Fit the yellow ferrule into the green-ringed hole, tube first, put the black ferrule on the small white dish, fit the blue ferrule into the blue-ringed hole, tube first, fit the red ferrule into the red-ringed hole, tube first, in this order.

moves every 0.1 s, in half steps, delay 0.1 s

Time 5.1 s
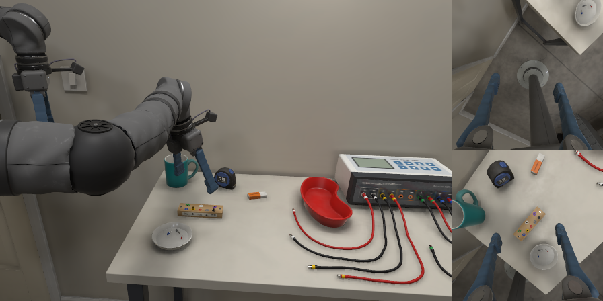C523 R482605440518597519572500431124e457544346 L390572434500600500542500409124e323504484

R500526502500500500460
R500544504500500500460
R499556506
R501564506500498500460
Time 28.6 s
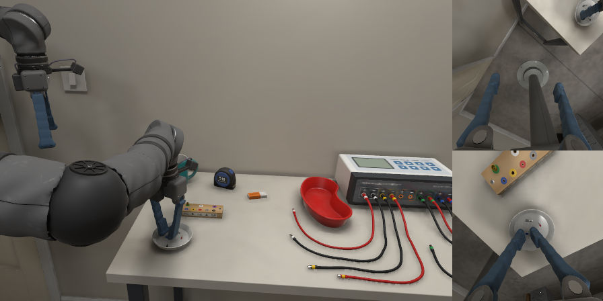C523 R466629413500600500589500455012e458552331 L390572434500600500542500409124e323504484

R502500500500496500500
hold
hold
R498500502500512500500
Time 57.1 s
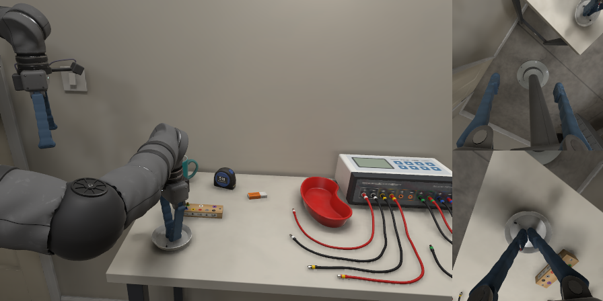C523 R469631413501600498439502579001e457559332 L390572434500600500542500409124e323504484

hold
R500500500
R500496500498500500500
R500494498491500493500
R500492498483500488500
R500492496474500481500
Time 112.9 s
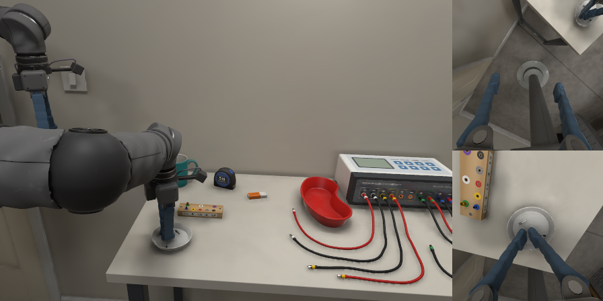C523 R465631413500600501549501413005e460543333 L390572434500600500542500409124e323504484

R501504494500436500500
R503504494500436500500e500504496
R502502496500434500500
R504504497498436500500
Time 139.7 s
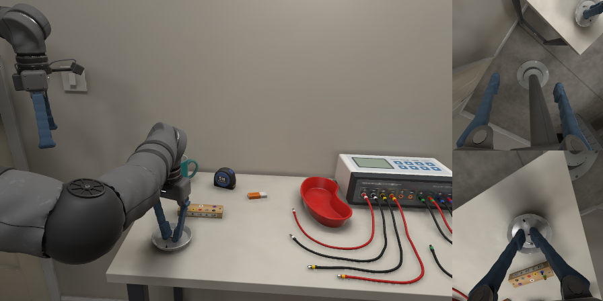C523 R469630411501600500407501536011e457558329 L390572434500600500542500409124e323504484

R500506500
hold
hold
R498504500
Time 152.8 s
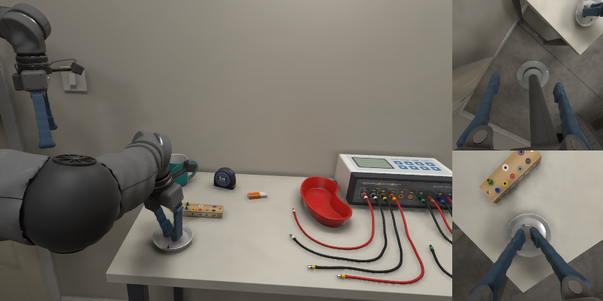C523 R469629413513598518582500443012e460546320 L390572434500600500542500409124e323504484

hold
hold
R500500500500500500488
hold
hold
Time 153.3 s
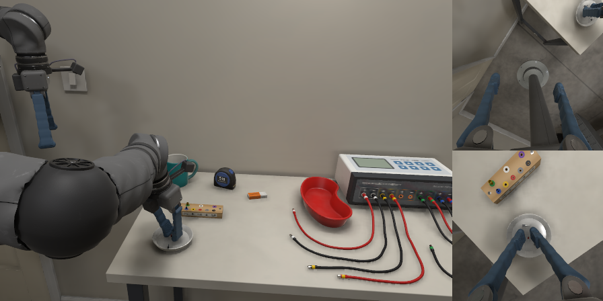C523 R469629413514597520582500443012e460546319 L390572434500600500542500409124e323504484

hold
hold
hold
hold
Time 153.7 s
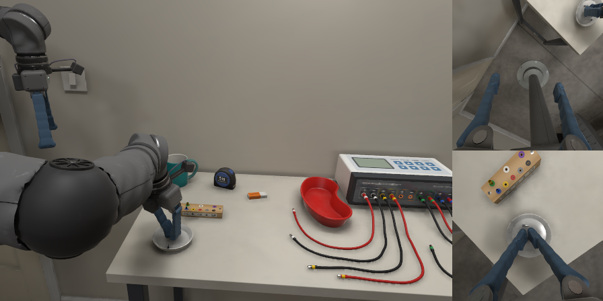C523 R469629413514597520582500443002e460546319 L390572434500600500542500409124e323504484

hold
R501492504
R505482509
R512468520
R518460531
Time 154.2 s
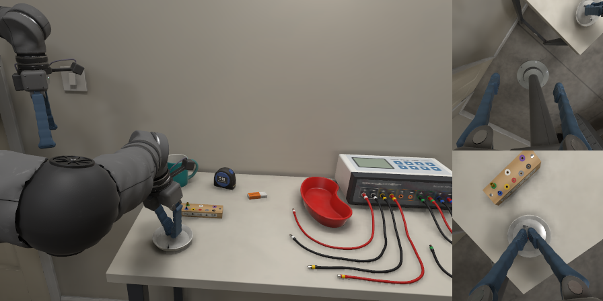C523 R470628414514597520582499443002e460546320 L390572434500600500542500409124e323504484

R530466552e502482549
R540478569
R548492585
R551496589500502498500
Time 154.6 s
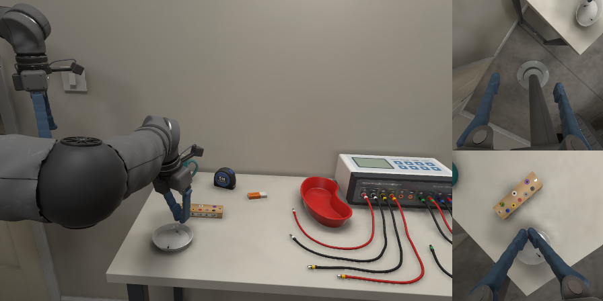C523 R475622424514597520582500443002e460543327 L390572434500600500542500409124e323504484

R548498583
R541498574
R531502554500500496500
R524506537
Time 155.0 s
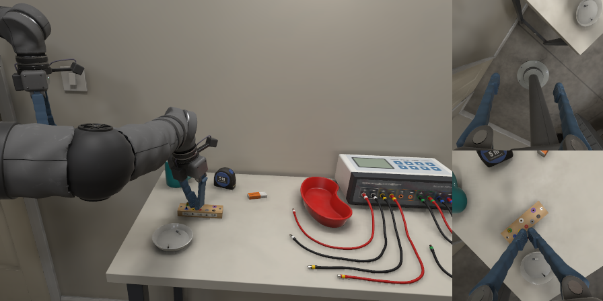C523 R484622439514597519582499443002e457545346 L390572434500600500542500409124e323504484

R514512520
R507516509
hold
R500508500
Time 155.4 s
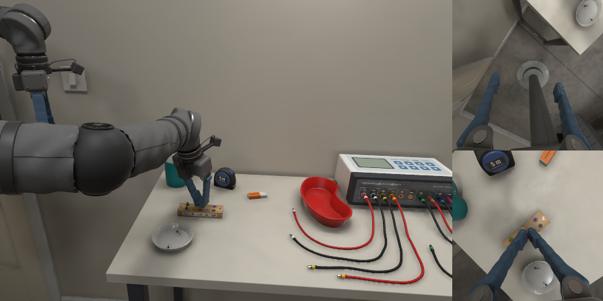C523 R486624442515597519582498443002e456546349 L390572434500600500542500409124e323504484

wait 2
R500500500
hold
R500502500
R500504500
R500506500
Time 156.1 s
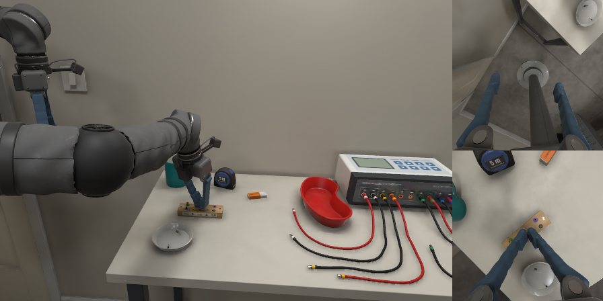C523 R486625441515597519582498443002e456547349 L390572434500600500542500409124e323504484

hold
R500504500
hold
hold
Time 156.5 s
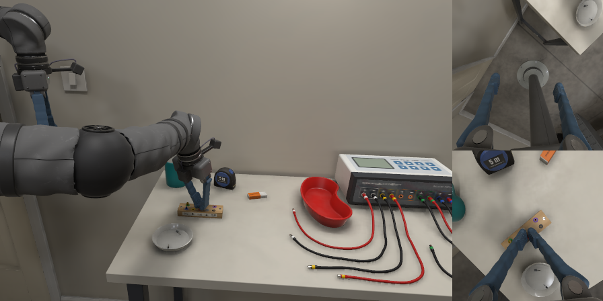C523 R486625441515597519582498443002e456547349 L390572434500600500542500409124e323504484

R500502500
hold
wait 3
R498504502
hold
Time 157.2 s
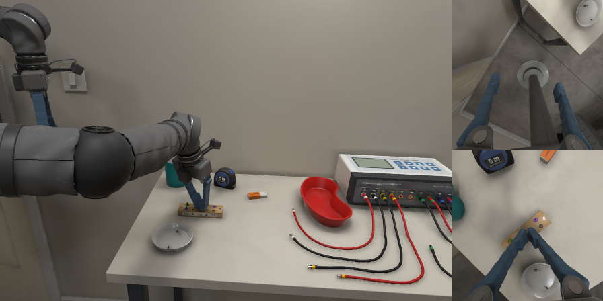C523 R485626442515597519582498443002e456547349 L390572434500600500542500409124e323504484

R500504500
R500502500
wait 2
R500500500500500500510
R500500500500500500504
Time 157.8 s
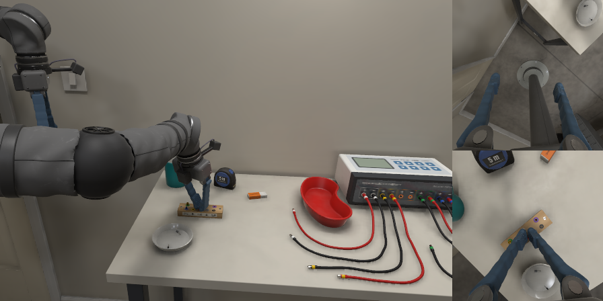C523 R485626442515597519582498443002e456548349 L390572434500600500542500409124e323504484

hold
hold
hold
hold
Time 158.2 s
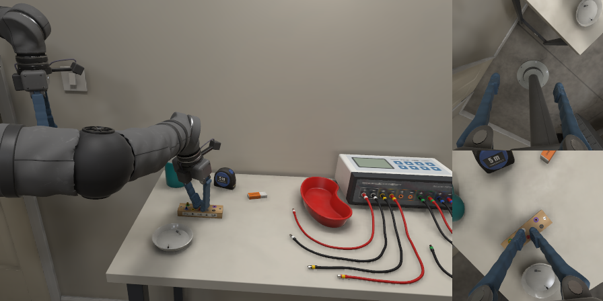C523 R485626442515597519582498443010e456547349 L390572434500600500542500409124e323504484

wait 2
R500492500
R500482500
R498466498
R495452491500500500530
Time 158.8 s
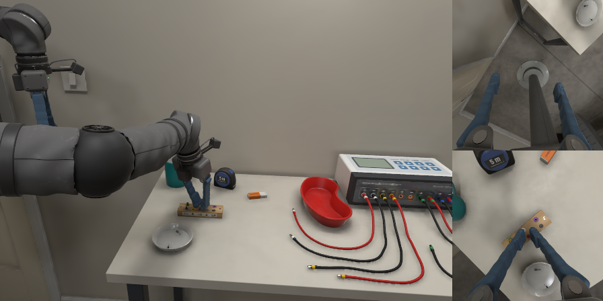C523 R485624441515597519582498443010e456546349 L390572434500600500542500409124e323504484

R488438480
R480428469e515454460
R476426465
R478432467
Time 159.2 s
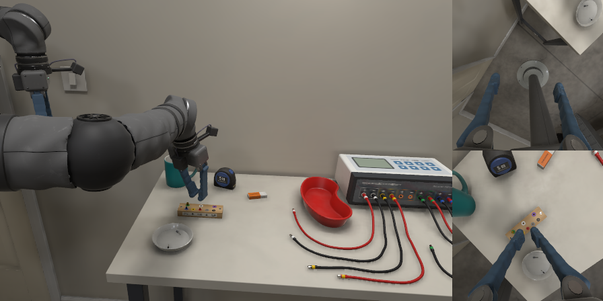C523 R482612437516597520582498443038e459539342 L390572434500600500542500409124e323504484

R483448476
R488464482
R493480491
R497492496
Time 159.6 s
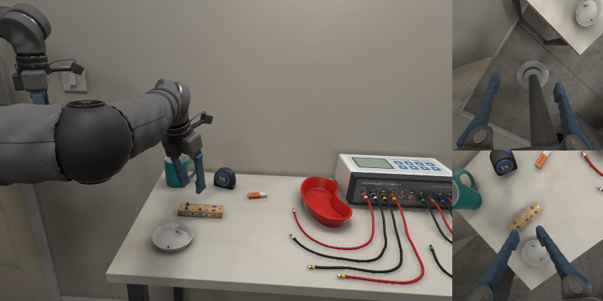C523 R480604433516597520582498443040e460535338 L390572434500600500542500409124e323504484

hold
hold
hold
hold
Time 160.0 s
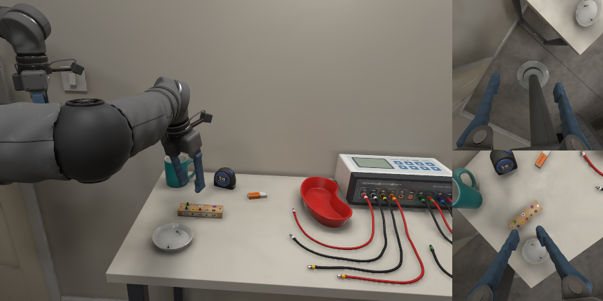C523 R480604433515597519582498443040e460535338 L390572434500600500542500409124e323504484

hold
hold
hold
hold
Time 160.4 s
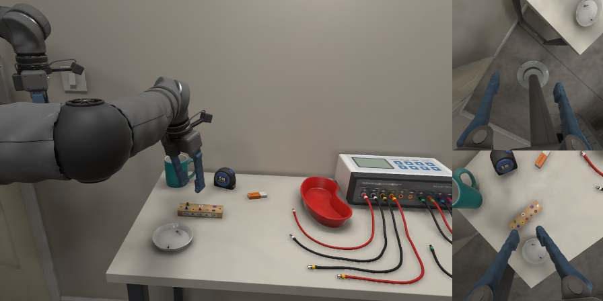C523 R480604433515597519582498443040e460535338 L390572434500600500542500409124e323504484

done
